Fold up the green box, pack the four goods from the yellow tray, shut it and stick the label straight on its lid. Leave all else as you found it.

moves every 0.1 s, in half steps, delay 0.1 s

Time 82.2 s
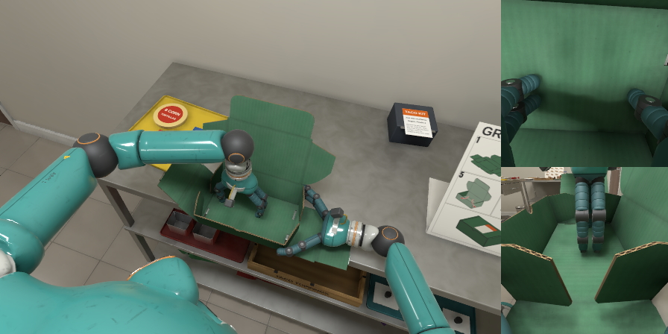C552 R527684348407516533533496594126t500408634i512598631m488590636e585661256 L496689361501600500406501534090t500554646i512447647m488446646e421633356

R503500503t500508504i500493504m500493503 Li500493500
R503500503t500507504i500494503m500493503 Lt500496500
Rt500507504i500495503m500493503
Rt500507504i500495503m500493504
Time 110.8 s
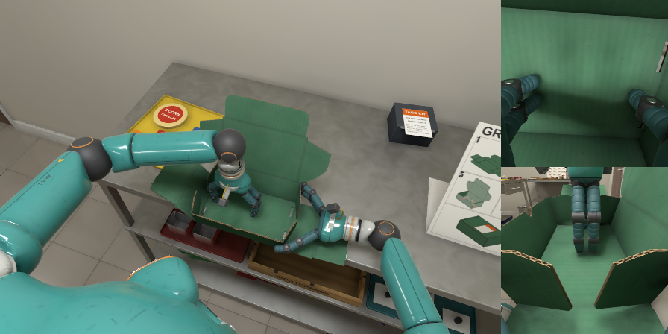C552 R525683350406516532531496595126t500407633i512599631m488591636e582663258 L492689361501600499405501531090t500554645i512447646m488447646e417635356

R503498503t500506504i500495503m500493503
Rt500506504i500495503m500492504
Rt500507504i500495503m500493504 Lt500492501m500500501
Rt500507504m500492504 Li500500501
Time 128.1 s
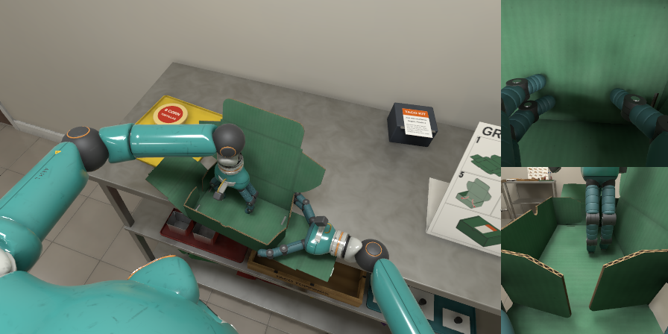C552 R519684346411515543542495590126t500410636i512592634m488585639e583665248 L492689365501600499409501542061t500535645i512453648m488461647e416629357

R514504526499488498500i500499501m500503498 L505506512500486500500t500510500i500498499m500492500
R511502521500490500500m500503498 L503504511500488500500t500509501i500495500m500494501
R508502510i500500501m500503498 Lt500508500i500495500m500495500
L500504502t500506500i500496500
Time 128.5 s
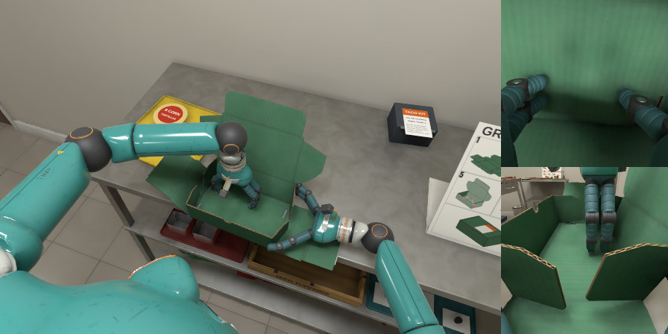C552 R522684351407515534534495594126t500408634i512593634m488588637e582664258 L493689367502600500406502534075t500545646i512453647m488453647e418630357

Ri500499500 Lt500508500i500495500m500496500
Ri500498501 Lt500507500i500494500m500496500
Lt500507500
Lt500504499i500497499
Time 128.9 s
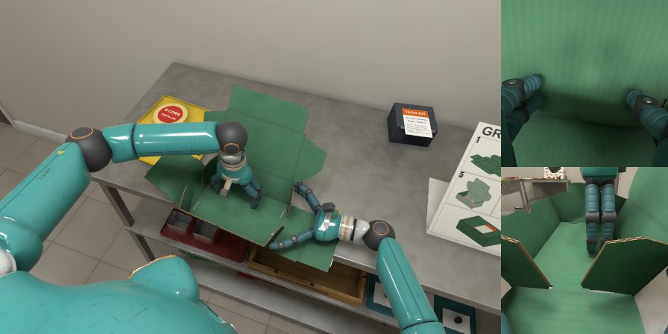C552 R523684351407515533533495594126t500408634i512593634m488590636e582664258 L493689367502600500406502533088t500553646i512448647m488448647e418630357

R498504500t500497498i500501500m500503498
R497506497i500501499e504496501
Lt500499500i500501500
Lt500497500
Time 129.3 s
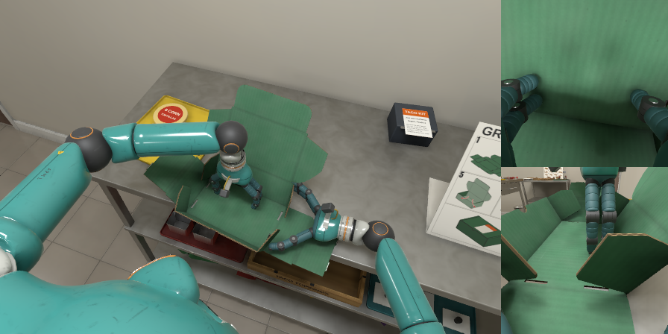C552 R522684351407515534533495594126t500407633i512594634m488591635e582663258 L493689367502600500406502533094t500557645i512445646m488447647e418630357

Lt500497501
Lt500497501
L500504500t500497501m500500499
L500510498504500499500
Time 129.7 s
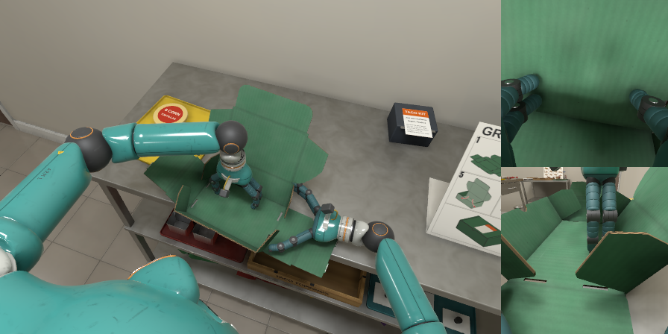C552 R522684351407515534533495594126t500406633i512593634m488592634e582663258 L493689367501600500406501533092t500556645i512446646m488447647e418630357

R500502500500498500500t500505504m500496504 L500516498507500496500
R504506501500496498500t500506504m500495504 L499522498510500494500t500496500
R507510504499494498500t500506504m500495504 L499526498509500496500i500500501m500500501
R509514506499494498500i500497502m500497501 L498528500505500497500t500495501
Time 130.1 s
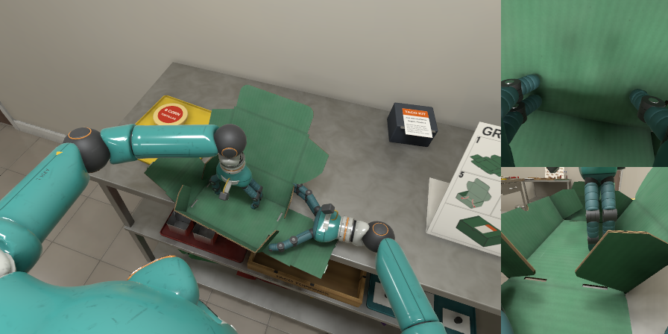C552 R523685351407516533532495595126t500409635i512593634m488590637e582663259 L493689367503600505406501533092t500557645i512447646m488447646e417630357

R510514509499494498500t500511506i500489506m500490504 Lt500494501
R511512507499494496500t500523510i500480510m500481508
R509510506t500531510i500475511m500476509 Lt500493502
R505508505500498498500t500522506i500482507m500483505 Li500500502
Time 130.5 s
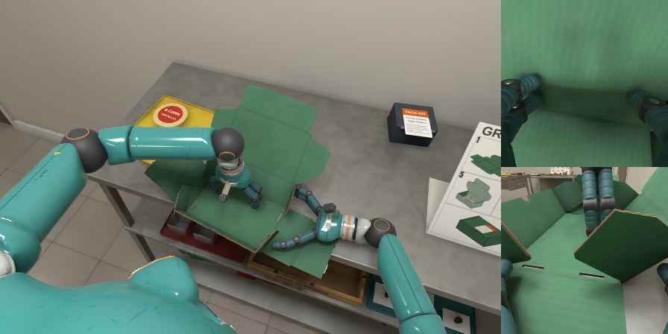C552 R524688352406518528528495596126t500422642i512585638m488579642e581662262 L493689367505600507406502533093t500557645i512447646m488447647e416630357

R500506500t500481493i500508498m500514495 Lt500492502
R492504490502500499500t500473491i500514495
R484506480502502499500i500515494 Lt500491501
R481504477502504499500i500508496
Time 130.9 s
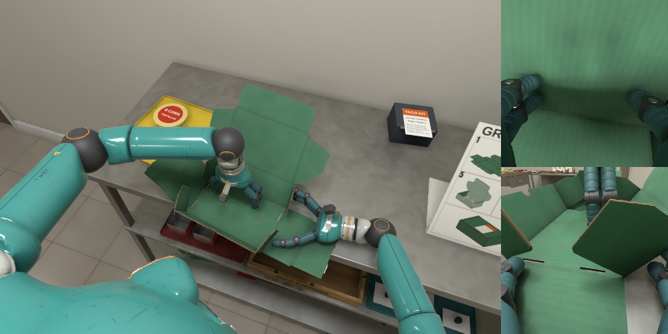C552 R524689351406519528527495596126t500421643i512583641m488579643e581663262 L493689367504600507406502533092t500556645i512447646m488447647e416630357

R481502477500504500500i500502499 Lt500491501
R487500485i500497501 Lt500490501i500500502
Ri500494504
R500500502502500500500i500492505
